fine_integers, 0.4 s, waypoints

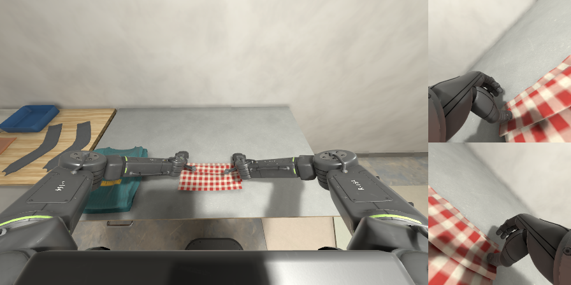R 528 -118 825, 13 0 -99, 99 3 13, 40, tips 13 13 104, 18 66 106, 3 66 105, -11 66 102, -24 68 92. L 542 157 825, 13 0 -99, -99 -1 -13, 40, tips 12 -13 105, 17 -66 105, 3 -66 105, -10 -66 102, -23 -68 92. Base. Head 0 52. Camera 129 0 1531, 61 0 -79, 0 -100 0
52833,-11828,82504,21218,21833,1368,4030,1291,1290,10427,1793,6593,10557,338,6567,10533,-1078,6605,10213,-2355,6773,9159,54151,15732,82504,-21721,21413,-1460,4031,1241,-1285,10488,1747,-6566,10534,337,-6585,10517,-1049,-6620,10200,-2311,-6765,9185,0,0,0,-3,9063

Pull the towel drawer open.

56409,-11816,82494,21212,21813,1535,4030,1285,1310,10427,1825,6636,10553,292,6597,10505,-1075,6610,10209,-2349,6792,9157,57725,15743,82485,-21687,21377,-1530,4045,1248,-1213,10406,1743,-6560,10532,307,-6556,10474,-1045,-6627,10197,-2308,-6777,9182,0,-5,-1,-8,9059
